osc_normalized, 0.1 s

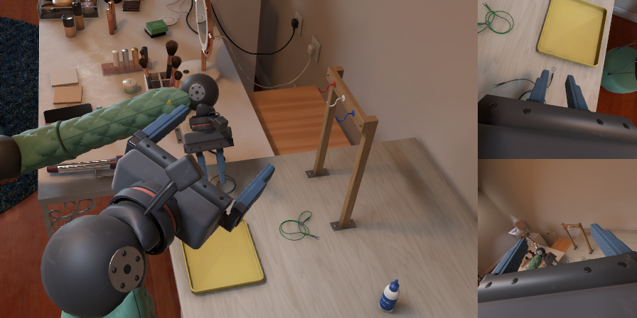R 675 -97 587, 78 63 -7, 59 -76 -26, 110. L 823 325 83, -3 -62 -78, -100 6 -1, 30. Camera 510 -527 994, 29 67 -68, 93 -36 5

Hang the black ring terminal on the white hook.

[0.000, 0.000, 0.000, 0.000, 0.000, 0.000, -1.00, -0.001, -0.017, -0.043, 0.011, 0.005, -0.009, 0.45]
